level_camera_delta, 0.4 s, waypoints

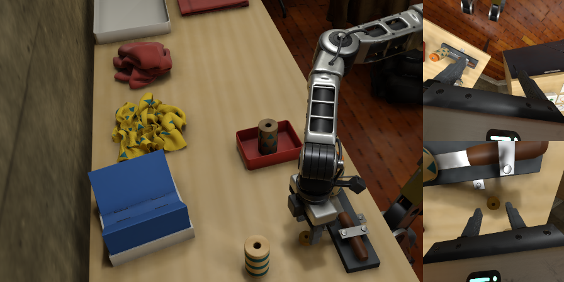R 146 793 518, 0 100 0, 29 0 -96, 50. L 450 493 457, 0 100 0, 47 0 -88, 110. Base. Camera 846, -5 71 71, 100 7 0

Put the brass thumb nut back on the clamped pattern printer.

R500537500500500500500 L500500500 B500500500
